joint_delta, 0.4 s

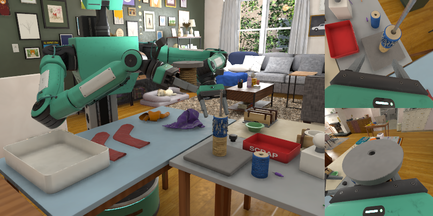R joints 63 14 -47 87 -132 53 9, 775 55 958, 65 66 -38, 71 -71 0, 52. L joints 79 60 -85 114 -121 62 46, 637 269 803, 56 -14 -82, -26 -97 0, 83. Torso joints 467. Base. Camera 1381 -404 1098, -84 47 -26, 50 87 -3

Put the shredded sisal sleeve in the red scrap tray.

R499506502504498502503490 L490492514526443472531500 B500500500
